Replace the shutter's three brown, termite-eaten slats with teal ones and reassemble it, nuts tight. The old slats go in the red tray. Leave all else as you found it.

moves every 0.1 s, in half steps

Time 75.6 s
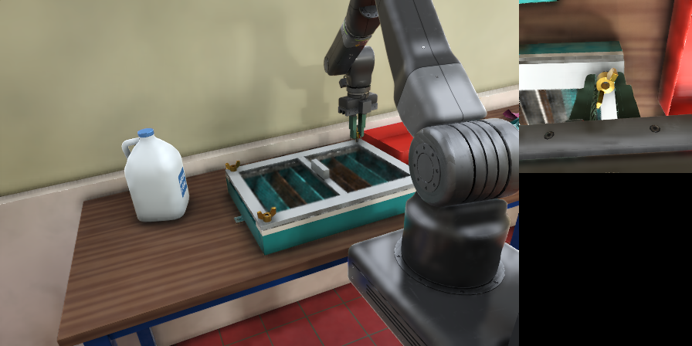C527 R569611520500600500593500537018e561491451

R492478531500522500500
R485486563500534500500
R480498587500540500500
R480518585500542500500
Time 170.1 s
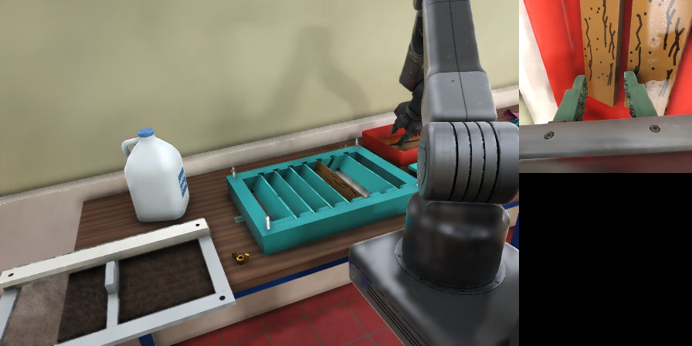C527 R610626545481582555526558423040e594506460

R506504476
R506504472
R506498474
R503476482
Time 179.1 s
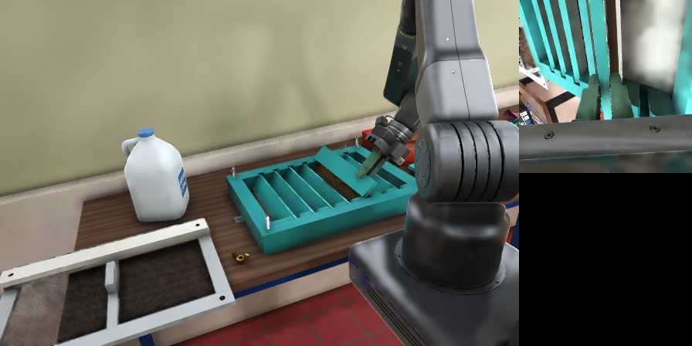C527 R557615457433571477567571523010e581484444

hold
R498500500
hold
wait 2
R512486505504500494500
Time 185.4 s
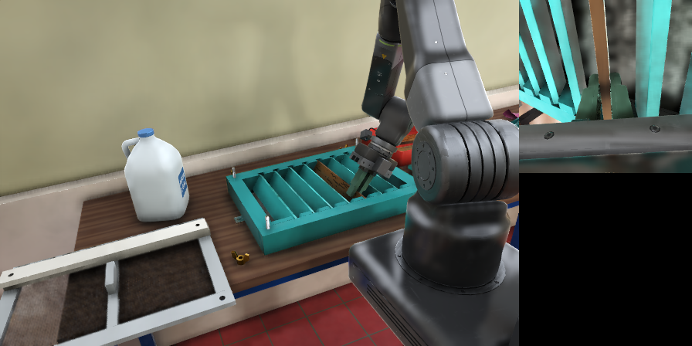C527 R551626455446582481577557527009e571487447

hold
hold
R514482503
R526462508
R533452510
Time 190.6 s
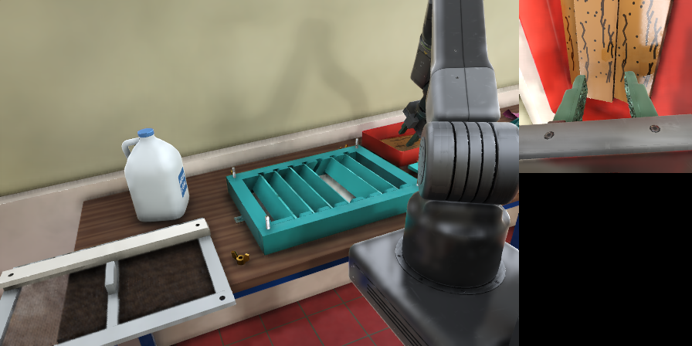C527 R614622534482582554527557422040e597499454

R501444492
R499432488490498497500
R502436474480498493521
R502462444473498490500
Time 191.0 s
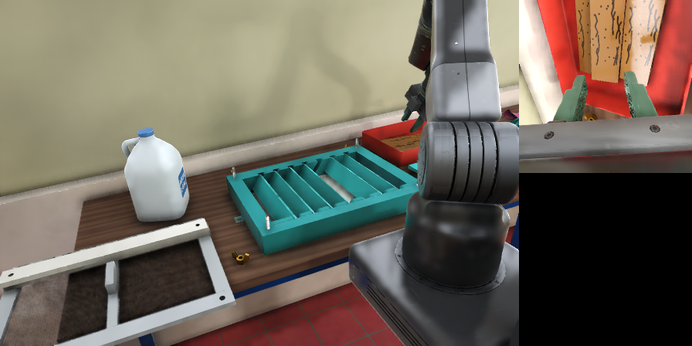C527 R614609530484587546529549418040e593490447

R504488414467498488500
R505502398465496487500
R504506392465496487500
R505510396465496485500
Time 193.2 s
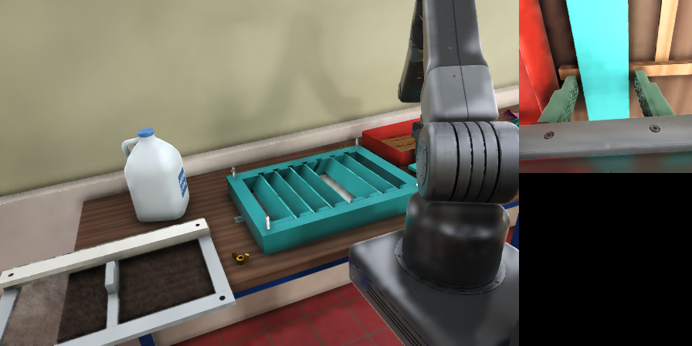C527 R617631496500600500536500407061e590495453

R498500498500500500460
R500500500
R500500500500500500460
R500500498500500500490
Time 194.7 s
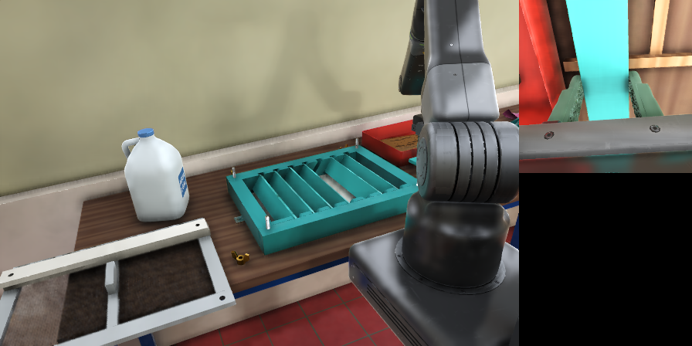C527 R617624496499600500536500407047e590492450

R496404498500498500500
R481414487500488500500
R462440475500476498500
R435470461500460498500
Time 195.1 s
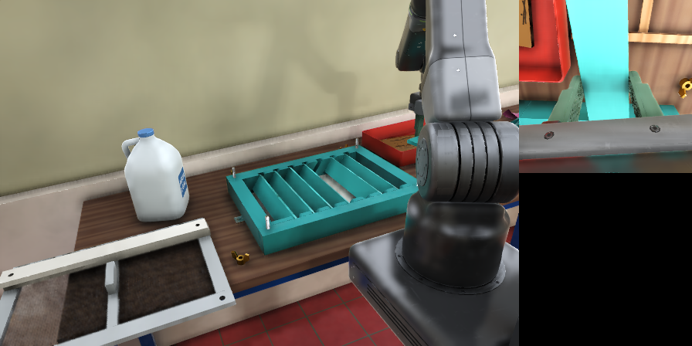C527 R611607492500600500548500412047e585480439

R412490446500444500500
R402500439500438500500
R400500439500436500500
R398500439500436500500
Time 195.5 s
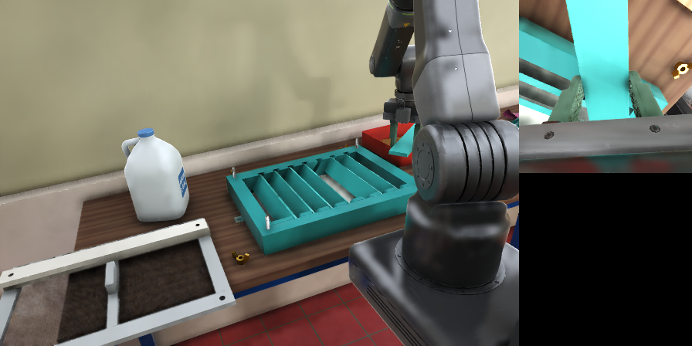C527 R589607479500600500583500445047e574473430

R398500437500436500500
R398500437500436502500
R398500439500436502500
R398500439500436500500
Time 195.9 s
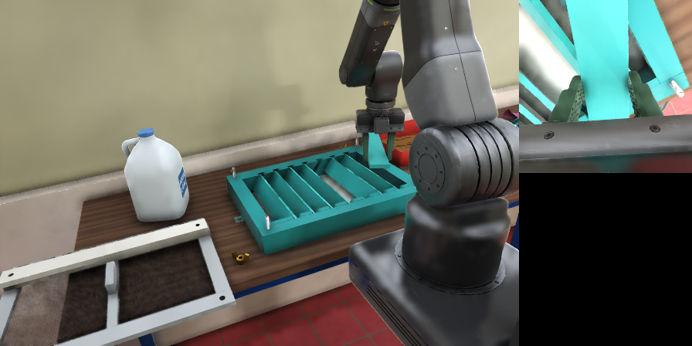C527 R567607466500600500600500491047e562469421

R400502439500438500500
R412508446500444502500
R427520455500454502500
R454538473500472502500
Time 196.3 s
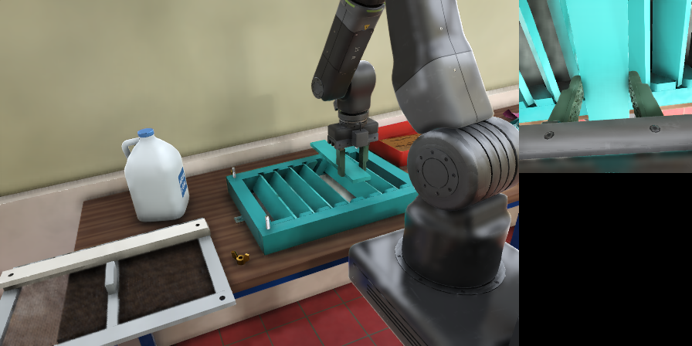C527 R549610454500600500596500530047e551467415

R479550488500486500500
R494544498
R498530500
R500524500
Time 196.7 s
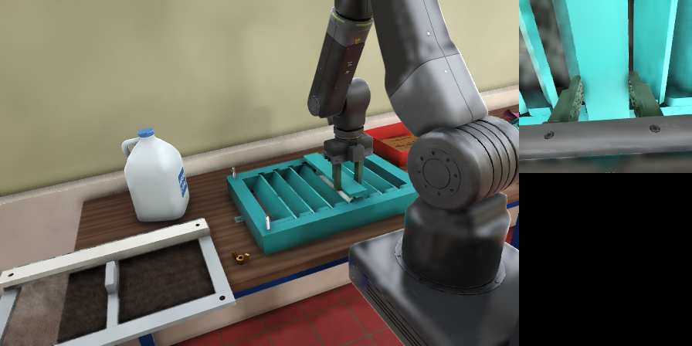C527 R548618454500600500594500533047e545472422

R500522500500500502513
hold
R500504500
hold
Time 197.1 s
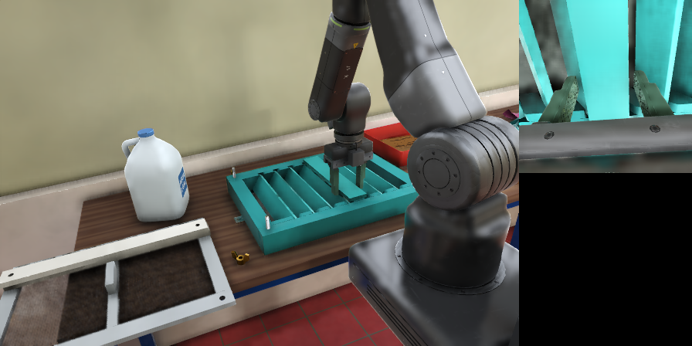C527 R548621454500600500594501533060e544474425

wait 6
R502500502
hold
hold
hold
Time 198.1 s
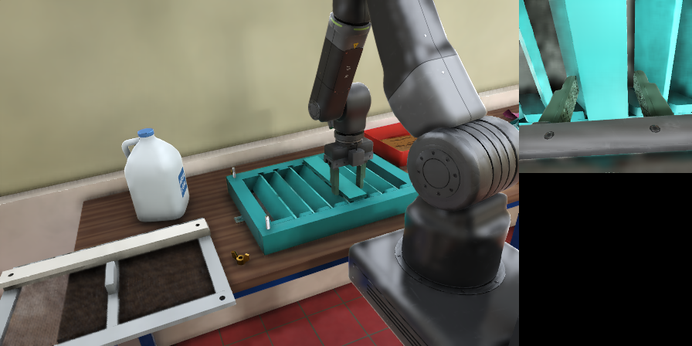C527 R548621454499600500594501533060e544474425

R498502498495500514500
R496504496490500529500
R496504496487500537500
R494502498485500541500
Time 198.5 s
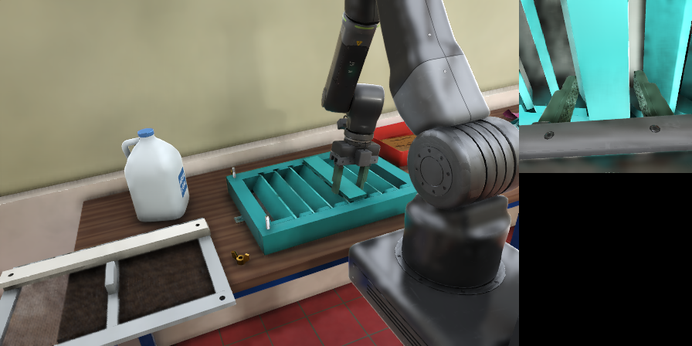C527 R547621453478597492592523532060e552475429

R492500497485500541500
R492498497485500541500
R494498498485500541500
R494498500487500541500
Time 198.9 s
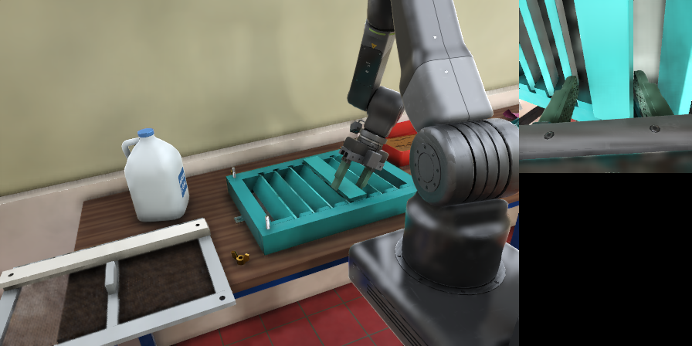C527 R546621453450584482580553527060e564480439

R496498498487500539500
R498494496487500535500
R500486498492500522500
R500478500
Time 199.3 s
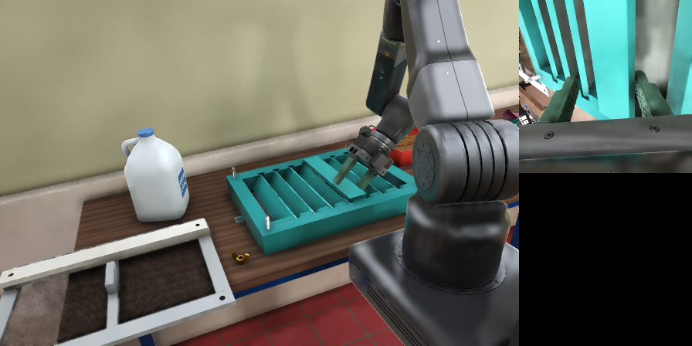C527 R545618453433571477567571523060e573486446

R500476498
R502478498500500500460
R502488500500500500460
R500496500500500500460
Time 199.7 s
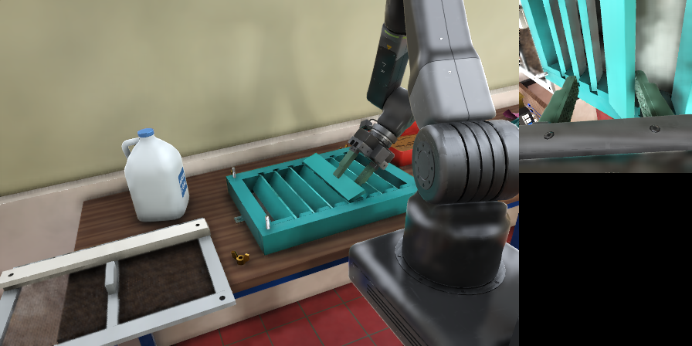C527 R546615453433571477567571523056e573483443

hold
R500500498500500500460
R500502498500500500476
hold
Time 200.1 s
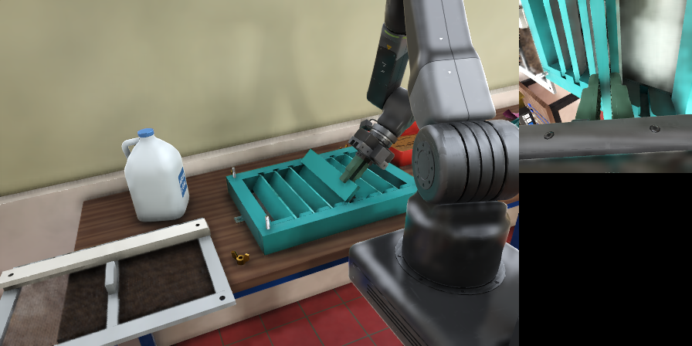C527 R546615453433571477567571523010e574483443

hold
hold
hold
R512486505504500494500
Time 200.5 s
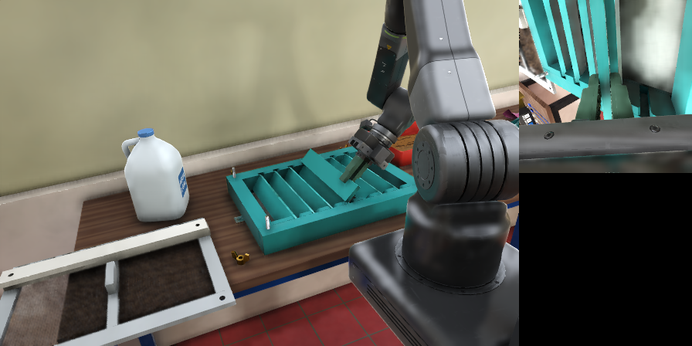C527 R546614453433571477567570523010e574483443

R529474510509502489500
R557476518511504485500
R576486526511504483500
R559498520509504485500
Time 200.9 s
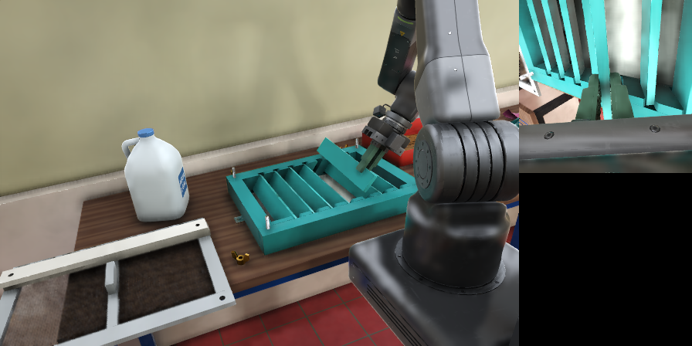C527 R559610458442580485576560526010e577477435

R529508510507502490500
R510508503
hold
hold
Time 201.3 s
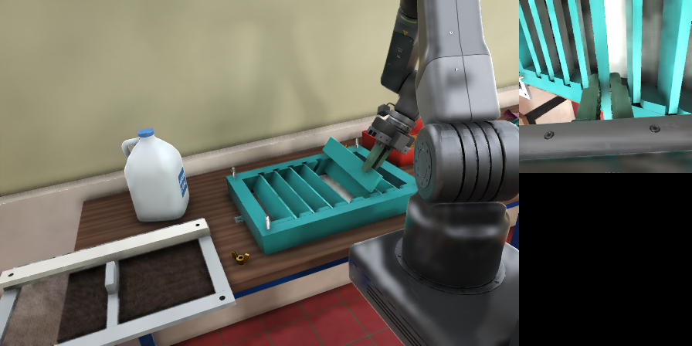C527 R561611458444582486577557527010e578476434

R496508498
R492514495
R490516495
R490514495
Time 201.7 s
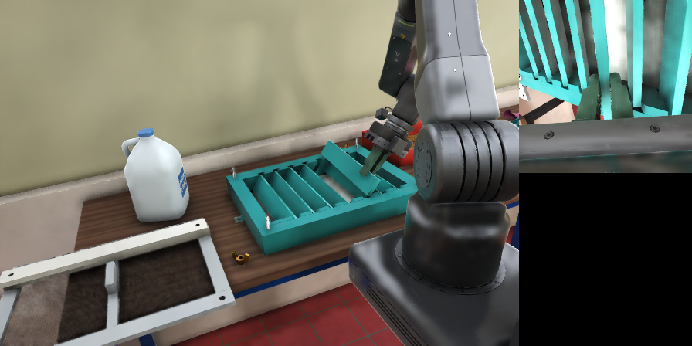C527 R559614458444582486577558527010e577478436

R492512493
R497510490
R496508494496496498500
R494510498494494498500
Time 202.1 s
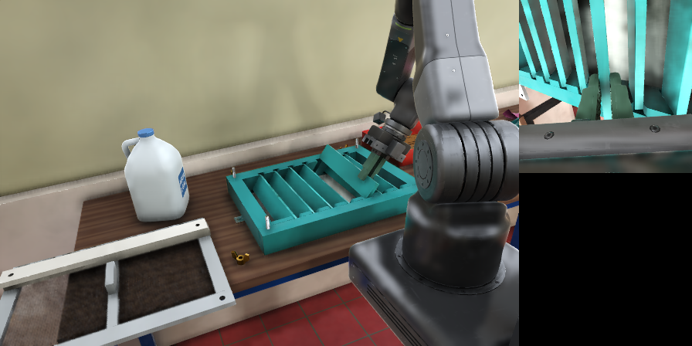C527 R558616457445582483577557527010e577479438

R488516497496496498500
R484522497498498498500
R482524497
R484524497
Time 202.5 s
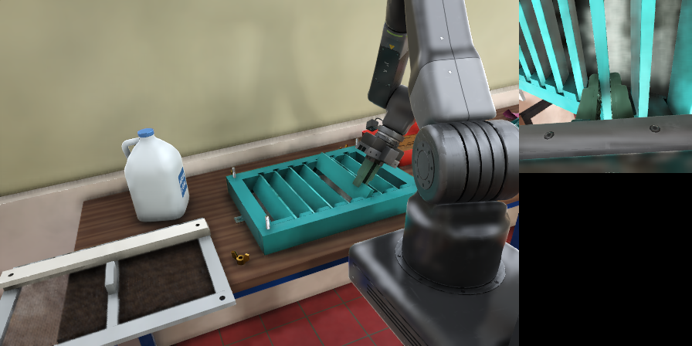C527 R555620456446582481578557527010e574482442

R486522495
R486520495
R488520495
R488518495
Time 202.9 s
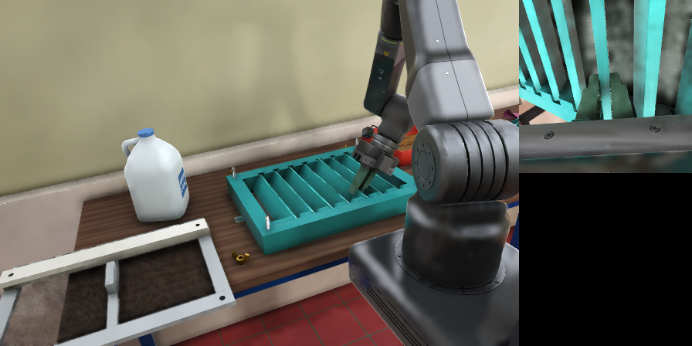C527 R552625455446582481577557527010e572485446

R494510496
R498504498
R500504500
hold
R500504500502500500515
hold
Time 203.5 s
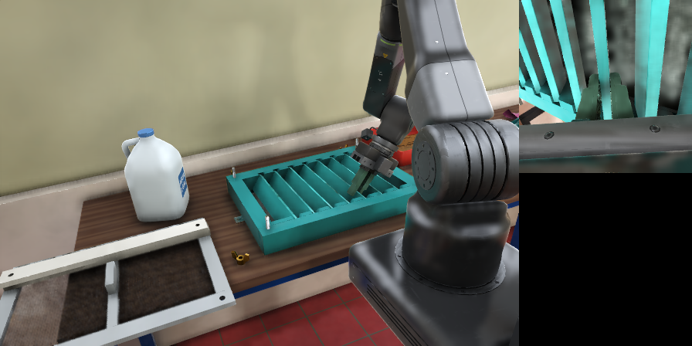C527 R551625455446582481577558527010e572486447

hold
hold
hold
hold
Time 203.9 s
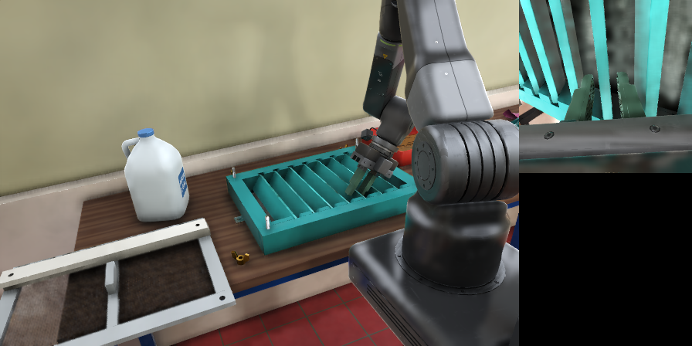C527 R551626455446582481577557527025e572487447

R514478505
R529456510500500498500
R535442511503498490500
R531442508507496480500
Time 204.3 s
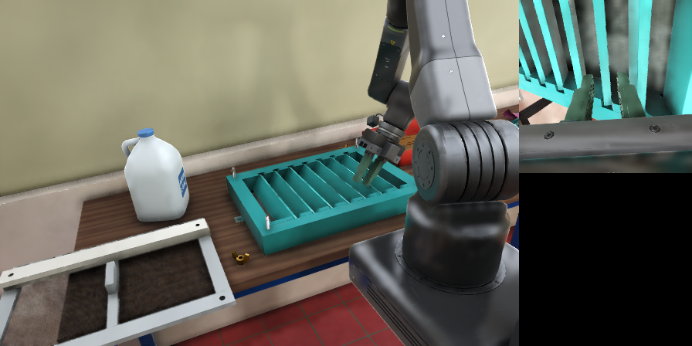C527 R557616457450585482580553529025e573480440

R520452503510492473500
R508468503510492469500
R496480504512492469500
R490488501514492469500
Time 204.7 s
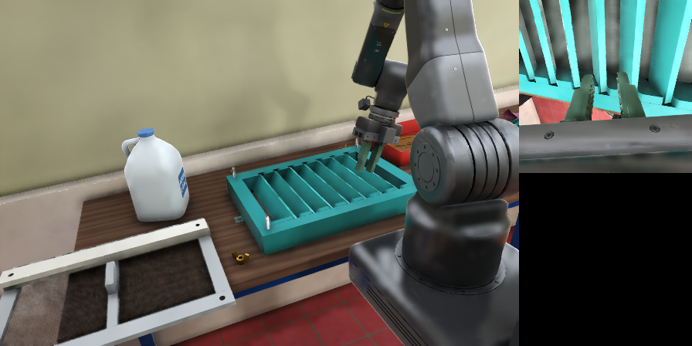C527 R559609458472595488587531538025e566471426

R482496501514492467500
R474500502514490467500
R460502503514488471500
R446502502514486475500
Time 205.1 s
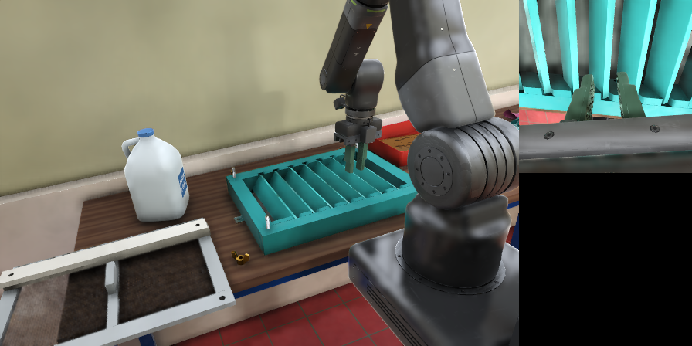C527 R551609458495600497588505547025e555468418

R418502500511480485500
R392500496504474494500
R380500495500470500500
R378502491500470502531
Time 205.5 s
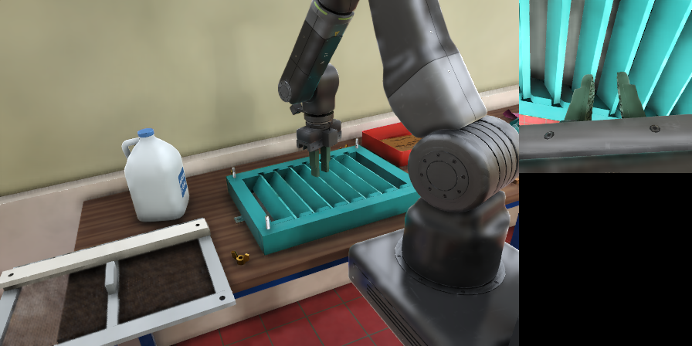C527 R528609458501600500577499564025e541469414

R379502483500470502500
R379502475500470500500
R382502469498470500500
R384502464498470502500
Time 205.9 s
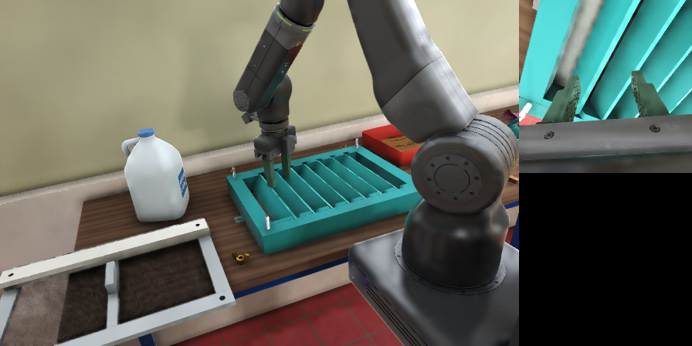C527 R501609452501600500561499580056e528473410

R384502462500470502500
R385500460500470502500
R387500460498470502500
R387500460498470502500
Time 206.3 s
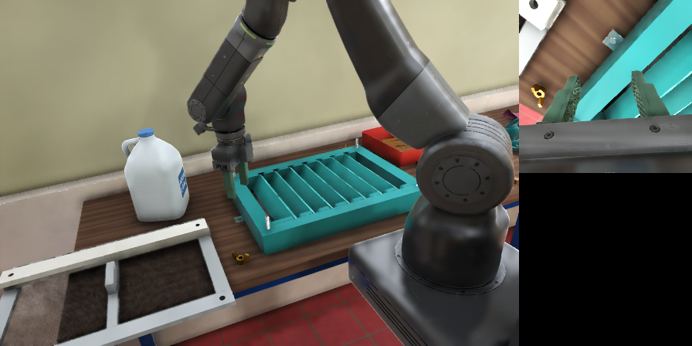C527 R476609443501600500541499591056e517477403

R385502460500470500500
R385502460500470500500
R387502460498470502500
R387500460498470502500
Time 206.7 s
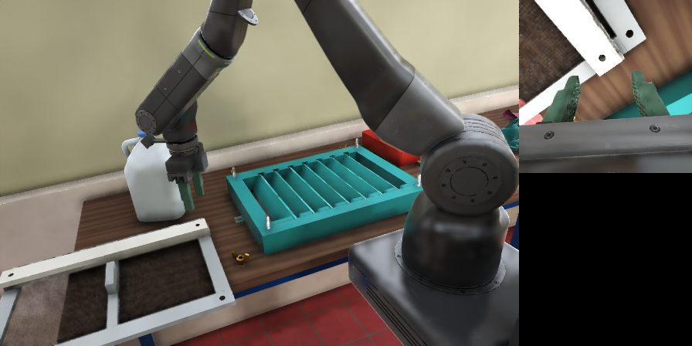C527 R450609434501600500519500598056e504484398

R387500460500470502500
R387502460500470502500
R387502460500472500500
R387500460500472500500
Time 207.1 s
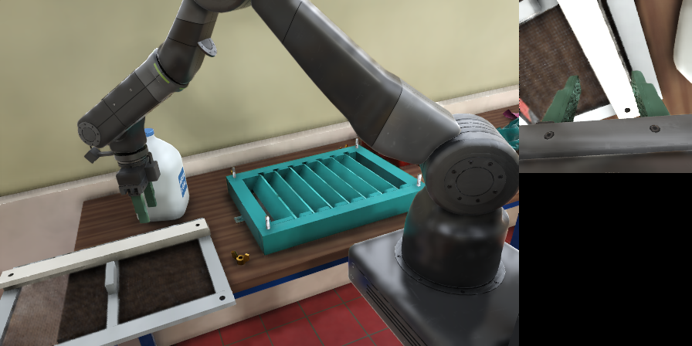C527 R425609425501600500496500600056e492494392

R389500460500472502500
R398506465500472502500
R426526475500474502500
R453546485500476502500
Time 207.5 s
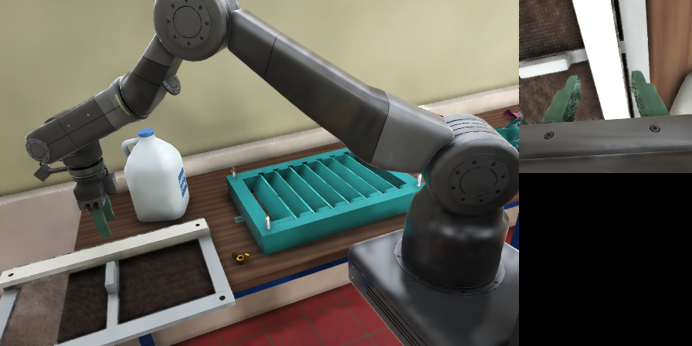C527 R405613419501600501476500597056e481508388

R480552493500482502500
R496546498500486502500
R502526500
R502510500
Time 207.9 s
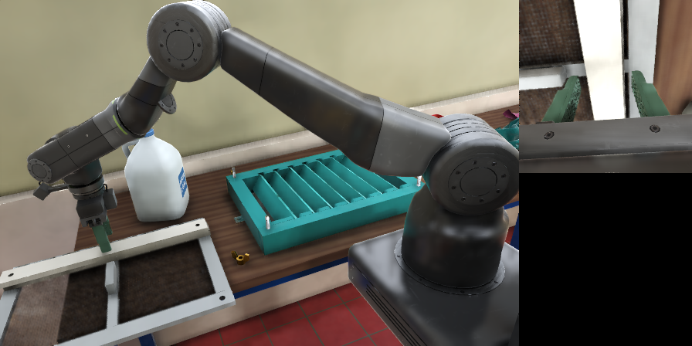C527 R403621418500600500468500595056e477515388

R502502500500500500500
hold
R502500500
R504512500
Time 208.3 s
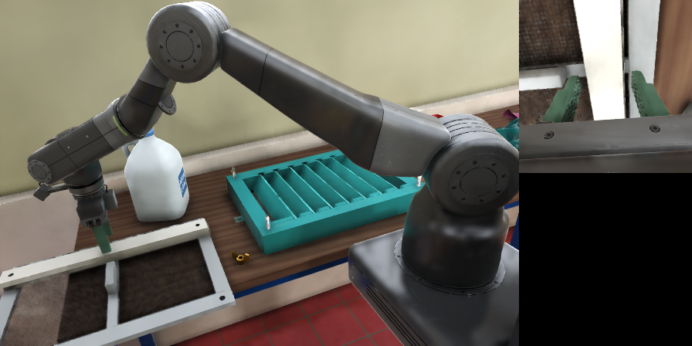C527 R403622418500600501467500595056e477515388

R506526500
R504530500
R502526500
R502516498
